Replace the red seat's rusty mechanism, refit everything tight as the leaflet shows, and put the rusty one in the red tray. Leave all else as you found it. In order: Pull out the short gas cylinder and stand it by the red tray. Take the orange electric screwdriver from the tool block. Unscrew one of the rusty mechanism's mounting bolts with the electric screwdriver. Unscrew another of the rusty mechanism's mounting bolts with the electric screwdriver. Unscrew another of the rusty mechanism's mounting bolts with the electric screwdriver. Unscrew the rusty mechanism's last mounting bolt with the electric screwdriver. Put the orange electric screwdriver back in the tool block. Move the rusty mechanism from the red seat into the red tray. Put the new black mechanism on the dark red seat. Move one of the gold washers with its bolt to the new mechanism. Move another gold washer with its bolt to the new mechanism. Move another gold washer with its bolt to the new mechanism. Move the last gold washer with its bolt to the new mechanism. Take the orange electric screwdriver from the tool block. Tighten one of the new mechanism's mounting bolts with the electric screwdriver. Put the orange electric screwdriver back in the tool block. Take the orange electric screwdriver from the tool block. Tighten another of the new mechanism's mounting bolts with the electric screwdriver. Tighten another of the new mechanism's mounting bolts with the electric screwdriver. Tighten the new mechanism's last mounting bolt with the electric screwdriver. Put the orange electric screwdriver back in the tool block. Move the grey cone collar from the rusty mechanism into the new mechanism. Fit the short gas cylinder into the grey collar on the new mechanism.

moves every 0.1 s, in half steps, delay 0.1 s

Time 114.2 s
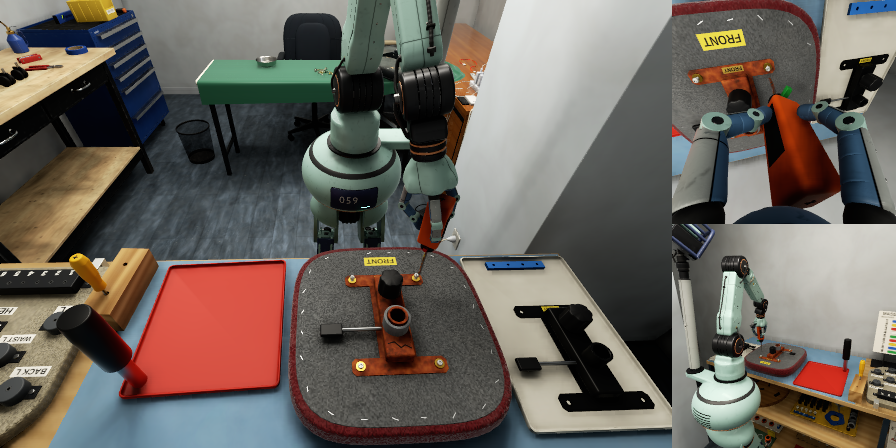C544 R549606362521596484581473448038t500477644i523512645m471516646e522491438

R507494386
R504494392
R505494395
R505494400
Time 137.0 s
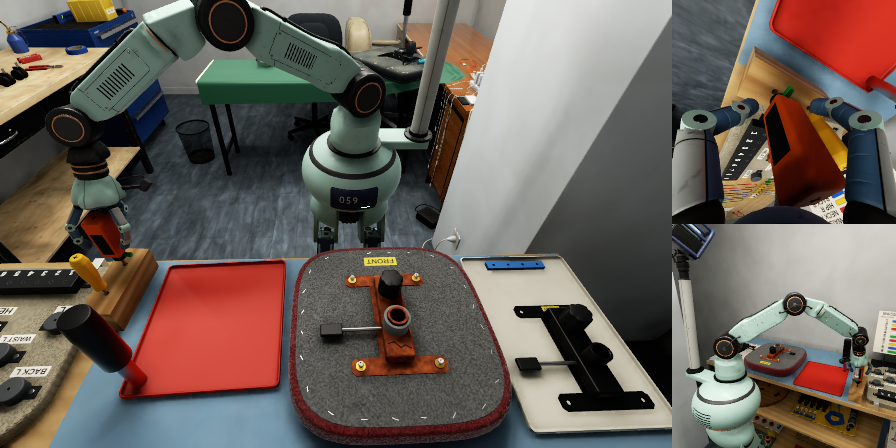C544 R375630379497596473505473404071t500459646i536522646m459523646e447531429

Rt500499501
R501484506
R503456513m501500500
R502428520
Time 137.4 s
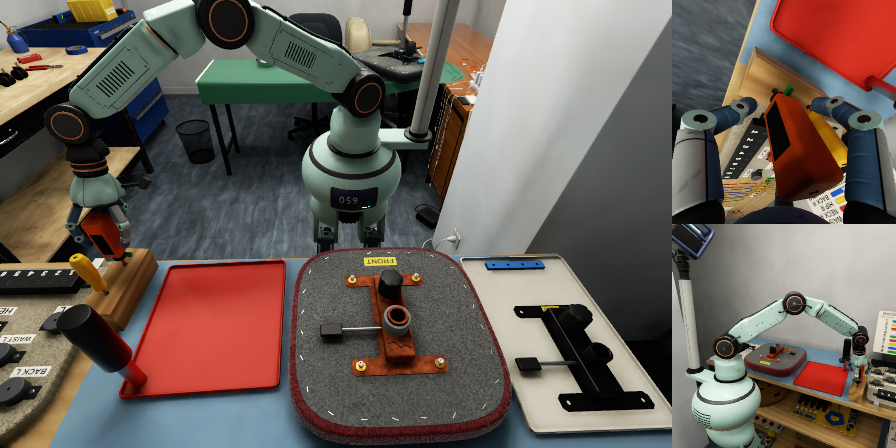C544 R375628379497596473505473404070t500457647i537522647m462521647e448530429

R502412525
R503402528
R504398529501498498500
R523408522501494498500
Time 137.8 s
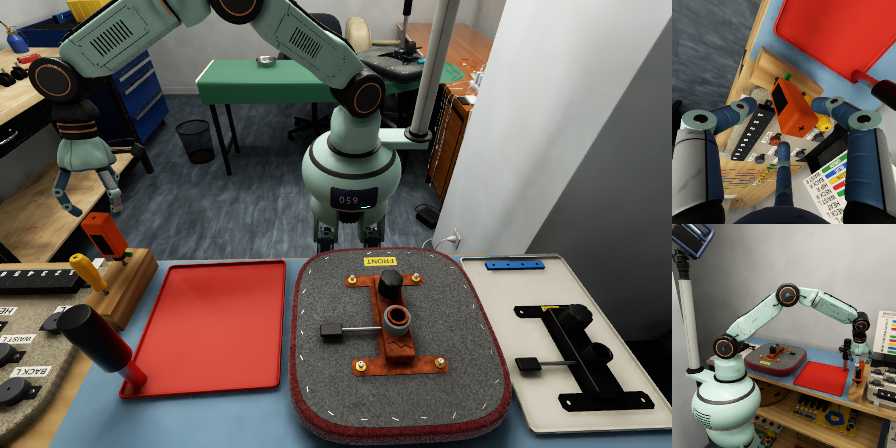C544 R376608385497596473505473404070t500457647i537522647m462521647e453521434

R555430512503490500500
R582458498504484501500
R598486488506482502500
R605502481507480501500
